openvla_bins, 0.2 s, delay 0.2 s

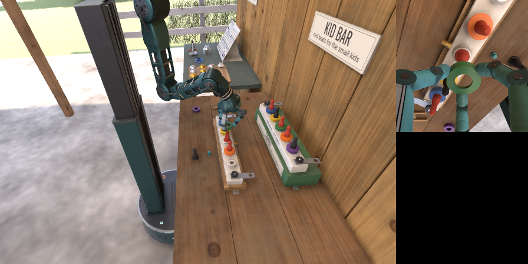R 137 -33 955, 5 76 64, -100 6 0, 42, tips 0 -27 151, 26 15 151, -26 15 151. Base. Camera 747, -5 -77 -64

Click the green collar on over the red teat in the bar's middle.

128 128 128 128 128 128 47 128 128 128 128 128 128 128 128 128 128 128 128
